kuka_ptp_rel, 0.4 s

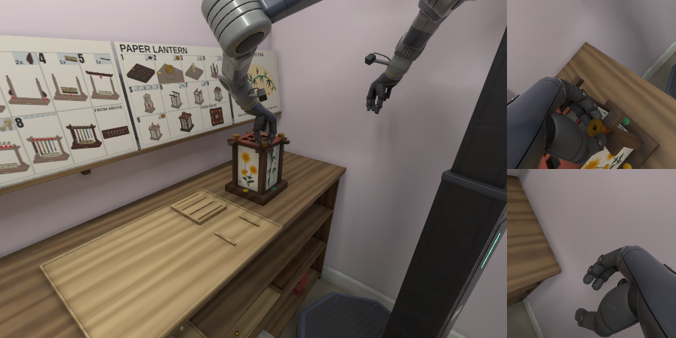R joints -97 76 139 132 -24 -33 -30, 303 -198 328, 0 0 -100, 83 -56 0, 34, tips 15 23 125, 24 71 126, 6 71 125, -10 40 67, -21 39 60. L joints 67 60 -111 78 103 -55 -83, 410 223 231, 0 0 -100, -8 100 0, 17, tips 16 -30 124, 24 -62 125, 6 -61 125, -10 -41 57, -21 -41 51. Torso joints 836. Base. Camera -256 693 498, 76 -49 -41, -53 -85 3

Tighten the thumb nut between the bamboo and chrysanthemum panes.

R: PTP_REL {A1 -0.25, A2 -0.05, A3 0.18, A4 0.14, A5 0.25, A6 -0.02, A7 0.04}
R: GRIP(33.8)
L: PTP_REL {A1 -20.35, A2 3.51, A3 3.24, A4 -15.94, A5 3.48, A6 -23.97, A7 -36.27}
L: GRIP(2.0)
L: SET_thumb({thumb_x -1.0, thumb_y 0.1, thumb_z -0.1})
L: SET_ring({ring_x -0.3, ring_y -2.3, ring_z -1.3})
